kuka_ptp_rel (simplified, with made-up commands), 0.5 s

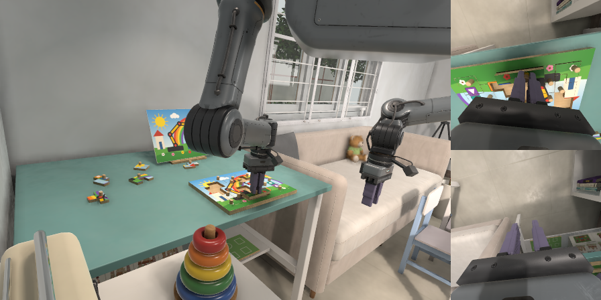R joints 47 35 -91 108 -73 -41 103, 290 -135 72, 0 0 -100, -81 59 0, 28. L joints -28 4 -11 115 22 -86 25, 260 222 46, 0 0 -100, -58 81 0, 11. Torso joints 518. Base. Camera -552 104 408, 92 27 -27, 30 -95 8

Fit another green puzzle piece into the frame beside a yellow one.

L: PTP_REL {A1 0.21, A2 -1.27, A3 0.88, A4 -2.14, A5 -0.53, A6 1.87, A7 -0.78}
L: GRIP(0.0)
